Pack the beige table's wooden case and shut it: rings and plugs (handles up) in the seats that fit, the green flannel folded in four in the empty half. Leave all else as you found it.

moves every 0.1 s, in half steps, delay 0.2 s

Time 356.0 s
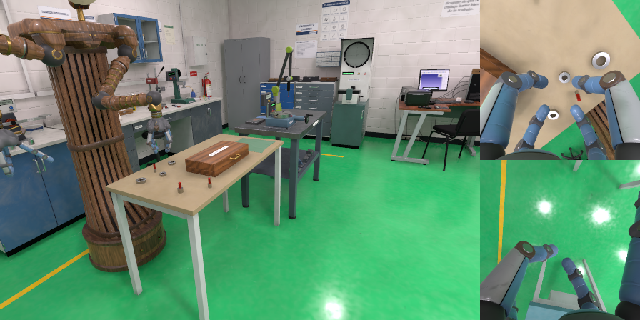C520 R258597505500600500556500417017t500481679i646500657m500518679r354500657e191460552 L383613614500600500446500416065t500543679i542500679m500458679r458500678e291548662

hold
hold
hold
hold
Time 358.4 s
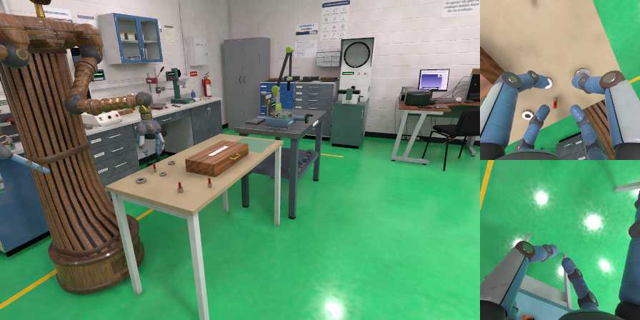C520 R283597463500600500577500436017t500481679i646500657m500518679r354500657e205460492 L373612603500600500471500404065t500543679i542500679m500458679r458500678e271548624

B494449534
R498496504 L498498504 B494449534
B494450534
B495452533
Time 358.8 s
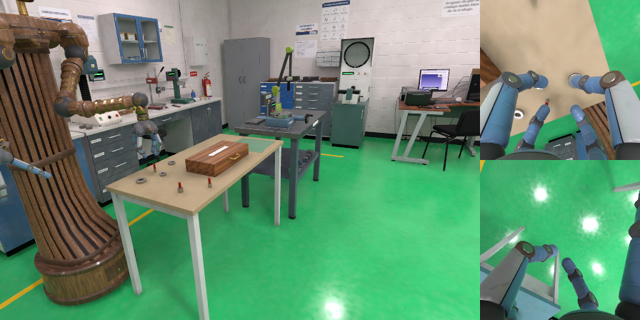C520 R296597449500600500583500444017t500481679i646500657m500518679r354500657e215460469 L370612598500600500482500402065t500543679i542500679m500458679r458500678e266548608

B495453532
B495454531
B495455530
B495458529
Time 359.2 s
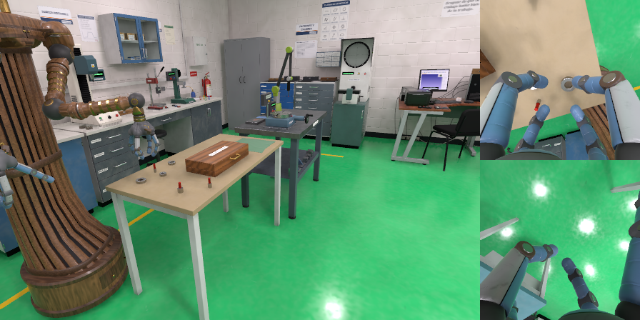C520 R309597438500600500588500453017t500481679i646500657m500518679r354500657e226460449 L367613593500600500492500400065t500543679i542500679m500458679r458500678e263548593

B495460527
B495463525
B496466523
B496469522
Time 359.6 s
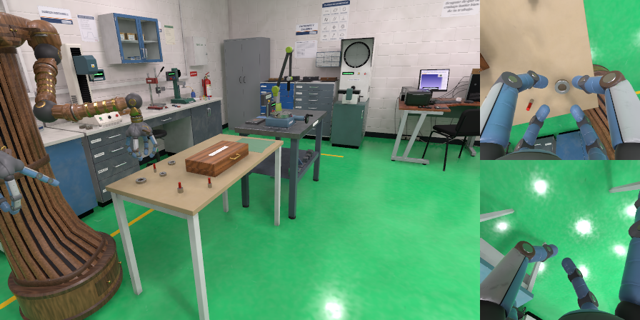C520 R321597428500600500592500461017t500481679i646500657m500518679r354500657e238460432 L365612589500600500501500400065t500543679i542500679m500458679r458500678e262548579

B497471520
B497475517
B497479514
B497482512
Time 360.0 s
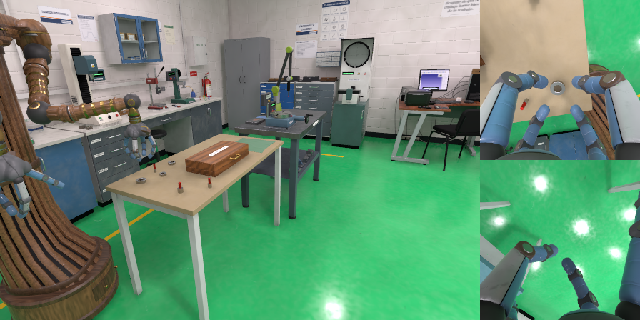C520 R331597423500600500594500467017t500481679i646500657m500518679r354500657e248460421 L364612586500600500507500400065t500543679i542500679m500458679r458500678e262548568

B498486509
B499490507
B499494504
hold
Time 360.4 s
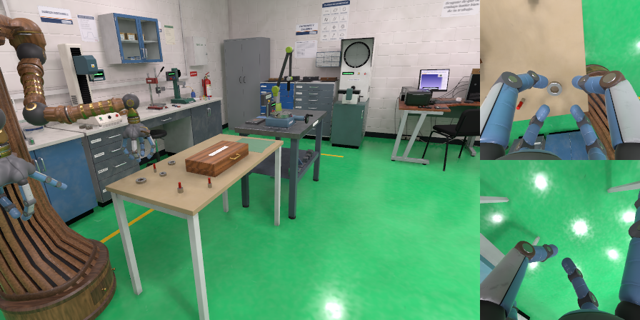C520 R335597420500600500596500470017t500481679i646500657m500518679r354500657e254460414 L364612584500600500511500401065t500543679i542500679m500458679r458500678e262548562

B500499501
B501497502
B501495503
B502494504
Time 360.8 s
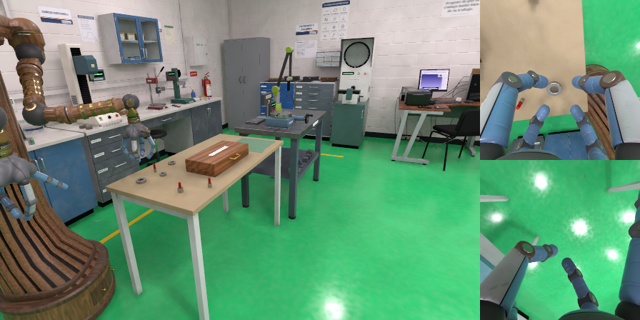C520 R336597420500600500596500471017t500481679i646500657m500518679r354500657e255460413 L364612584500600500511500401065t500543679i542500679m500458679r458500678e262548561

B502492505
B502490506
B502488507
B503487508
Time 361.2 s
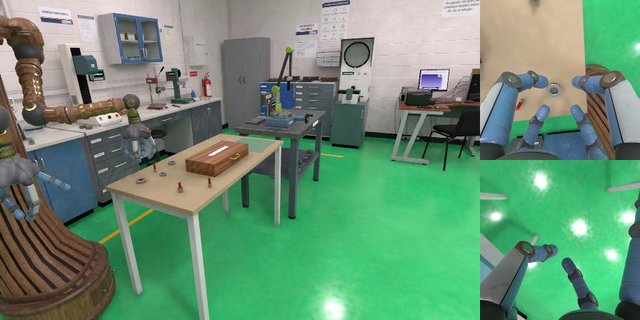C520 R340597418500600500596500472017t500481679i646500657m500518679r354500657e258460411 L365613583500600500513500401065t500543679i542500679m500458679r458500678e263548559

B504485509
B504483510
B504481511
B504480513
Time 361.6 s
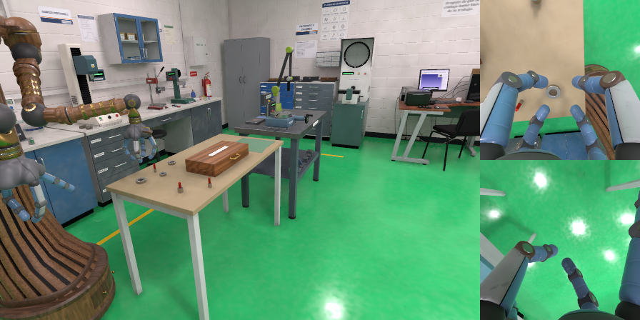C520 R346597416500600500597500475017t500481679i646500657m500518679r354500657e264460406 L367612581500600500515500401065t500543679i542500679m500458679r458500678e266548555

B505478514
B506476514
B506475515
B506473517
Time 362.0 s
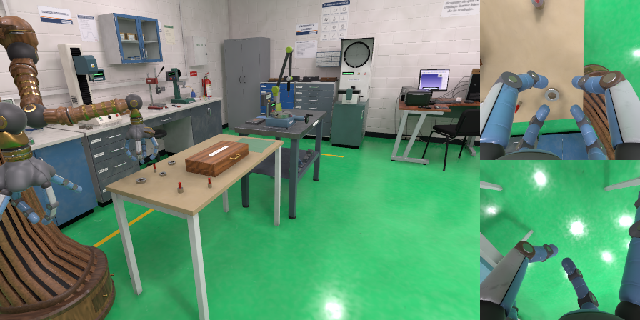C520 R356597412500600500598500479017t500481679i646500657m500518679r354500657e274460400 L370612578500600500519500402065t500543679i542500679m500458679r458500678e270548548

B506471518
B507470518
B508469519
B508468520
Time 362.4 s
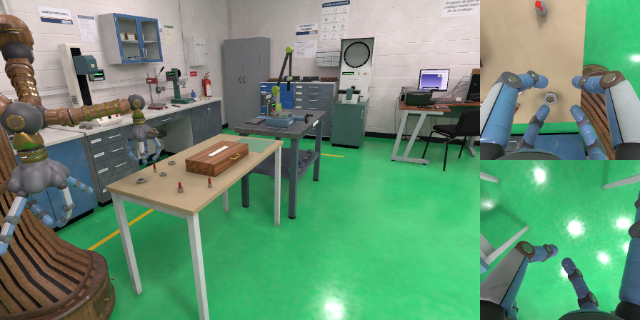C520 R369597409500600500599500484017t500481679i646500657m500518679r354500657e287460392 L374613575500600500524500403065t500543679i542500679m500458679r458500678e275548540

B508466521
B508464522
B508463523
B509462523
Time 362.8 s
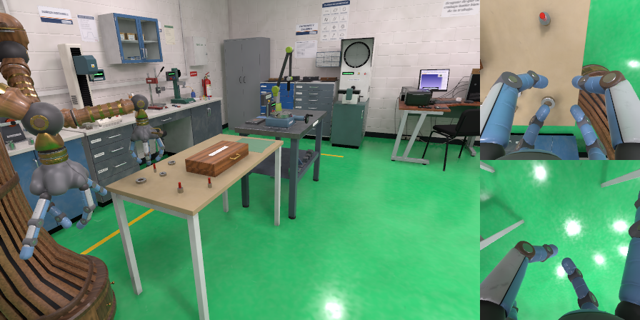C520 R384597405500600500600500490017t500481679i646500657m500518679r354500657e304460384 L379613572500600500531500405065t500543679i542500679m500458679r458500678e283548531

B510461524
B510460525
B510458525
B510457526
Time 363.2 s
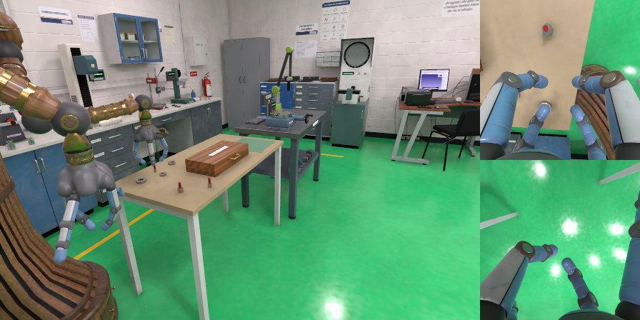C520 R403597402500600500600500498017t500481679i646500657m500518679r354500657e324460375 L385612568500600500538500407065t500543679i542500679m500458679r458500678e292548520

B510457527
B511456527
B511454528
B511453529
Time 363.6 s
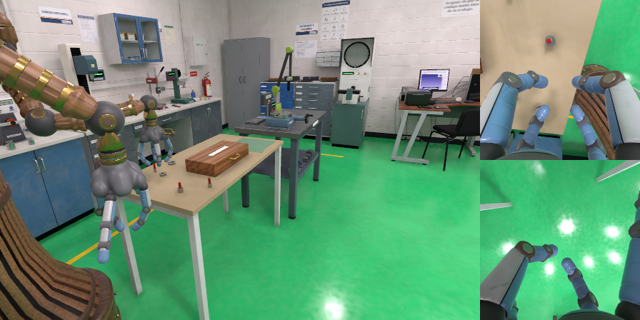C520 R424597401500600500600500506017t500481679i646500657m500518679r354500657e347460367 L392612564500600500545500411065t500543679i542500679m500458679r458500678e303548509

B511453529
B512452529
B512451530
B512451530
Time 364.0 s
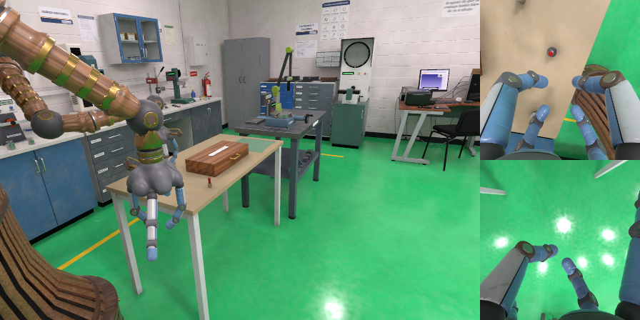C520 R447597401500600500599500515017t500481679i646500657m500518679r354500657e373460361 L401613561500600500553500415065t500543679i542500679m500458679r458500678e317548498

B512451530
B512450531
B513449532
B513449532
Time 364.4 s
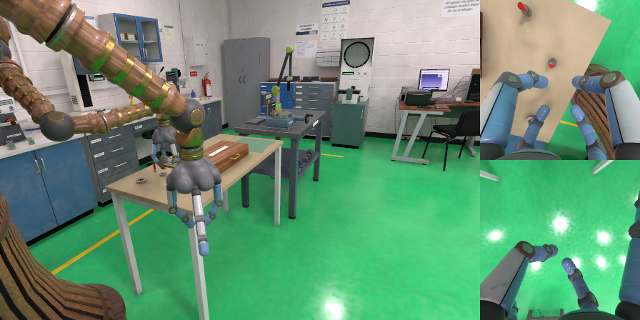C520 R470597404500600500597500524017t500481679i646500657m500518679r354500657e401460357 L410612558500600500561500420065t500543679i542500679m500458679r458500678e332548488

B512449531
B512448531
B513448532
B513448532
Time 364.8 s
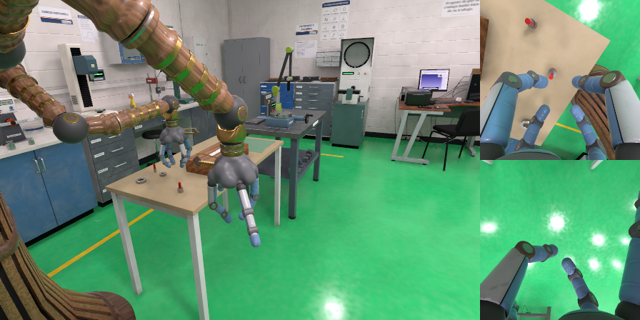C520 R495597409500600500594500534017t500481679i646500657m500518679r354500657e430460355 L419613557500600500568500427065t500543679i542500679m500458679r458500678e349548479

B513448532
B513448532
B513448532
B513449532
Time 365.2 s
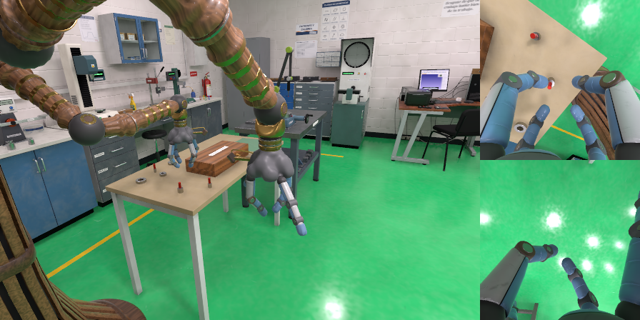C520 R519597416500600500590500543017t500481679i646500657m500518679r354500657e460460356 L429612556500600500575500434065t500543679i542500679m500458679r458500678e367548472

B513449532
B512449531
B512449531
B512449531
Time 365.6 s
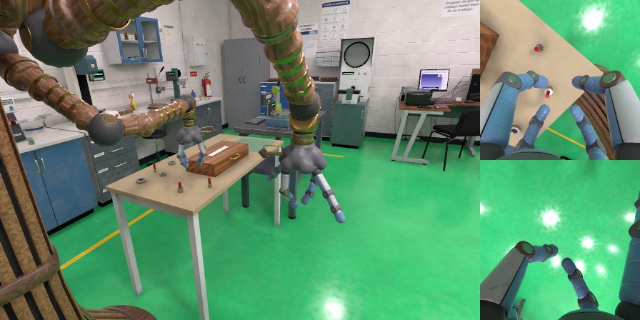C520 R543597426500600500586500552017t500481679i646500657m500518679r354500657e490460361 L439612556500600500581500442065t500543679i542500679m500458679r458500678e385548466

B512449531
B512450531
B512451530
B512452530
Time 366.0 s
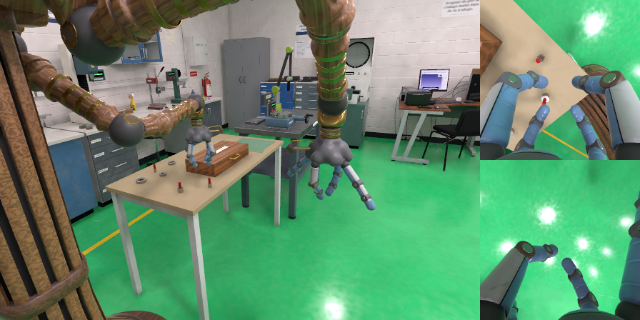C520 R564597438500600500580500560017t500481679i646500657m500518679r354500657e518460368 L448612557500600500587500450065t500543679i542500679m500458679r458500678e404548462

B512452530
B512453529
B511454528
B511455528
